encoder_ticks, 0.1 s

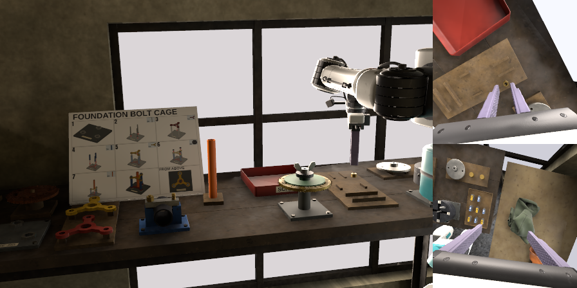R joints 6 122 5 95 124 -98 7, 348 -480 323, 0 0 -100, 0 -100 0, 128. L joints 94 2 -107 52 104 -80 -70, 569 24 70, -1 0 -100, 88 -47 -1, 32. Torso joints 337. Base. Camera -718 797 471, 95 -22 -22, -23 -97 -3
2118,3441,2109,3133,3454,936,2133,128,3118,2068,835,2638,3231,1136,1254,32,337,0,0,2048

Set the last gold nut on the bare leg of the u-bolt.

2118,3441,2109,3133,3454,936,2133,128,3104,2061,833,2628,3220,1149,1253,32,338,0,0,2048
